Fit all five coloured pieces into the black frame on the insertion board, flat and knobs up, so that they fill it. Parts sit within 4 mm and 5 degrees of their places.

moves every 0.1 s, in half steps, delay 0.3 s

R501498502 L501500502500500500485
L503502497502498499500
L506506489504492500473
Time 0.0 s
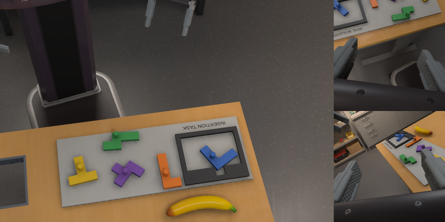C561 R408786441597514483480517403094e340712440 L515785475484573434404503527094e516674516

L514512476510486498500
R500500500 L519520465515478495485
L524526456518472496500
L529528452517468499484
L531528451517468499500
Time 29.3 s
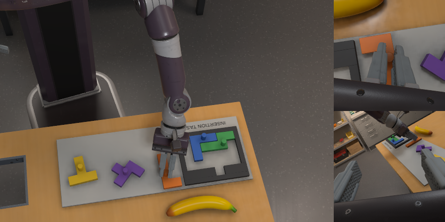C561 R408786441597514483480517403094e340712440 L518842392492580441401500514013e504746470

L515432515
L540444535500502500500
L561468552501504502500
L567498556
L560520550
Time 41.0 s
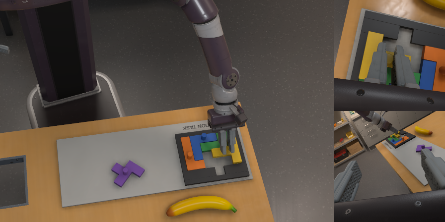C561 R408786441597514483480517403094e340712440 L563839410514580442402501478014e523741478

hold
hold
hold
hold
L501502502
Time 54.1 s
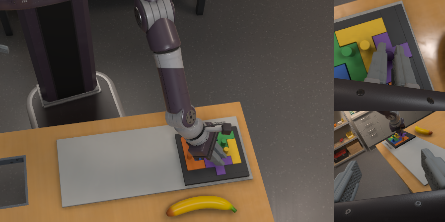C561 R408786441597514483480517403094e340712439 L558842404557580482470500405014e505751463

hold
hold
hold
L501490502
L499480503
L500462504
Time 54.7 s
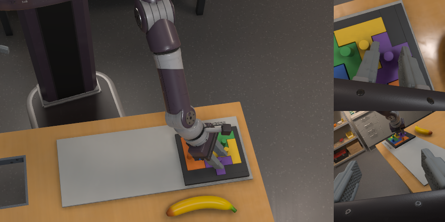C561 R408786440597514483480517403094e340712440 L558843404557580482470500405032e505752463

L500442504
L496424511500500500512
L489414520
L483412532503500501512
L478420543
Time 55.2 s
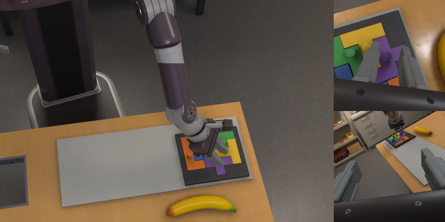C561 R408786440597514483480517403094e340712440 L558833404557580482470500405034e505739464

L474428549501498502512
L472438550
L477452541503500501512
L484468529
L493482519
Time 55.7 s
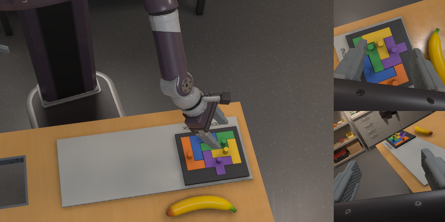C561 R408786441598514483480517403094e340712439 L552811413557580481469499405068e500716473

L498492510
L502496504500498500500
hold
hold
hold
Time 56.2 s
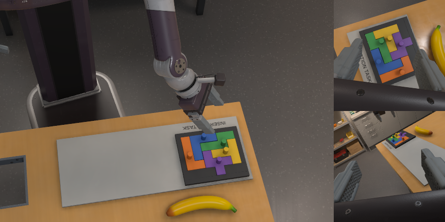C561 R408786440597514483480517403094e340712439 L549805418557580482469500405080e499711476

hold
hold
hold
hold
hold
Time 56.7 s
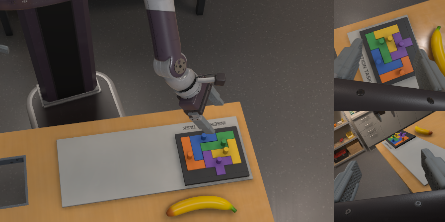C561 R408786441597514483480517403094e340712440 L549805419557580482470500405080e499711476

hold
hold
hold
hold
hold
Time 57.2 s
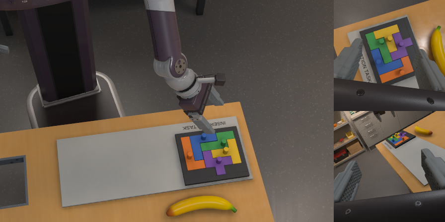C561 R408786441597514483480517403094e340712440 L549805419557580482470500405080e499711476

done
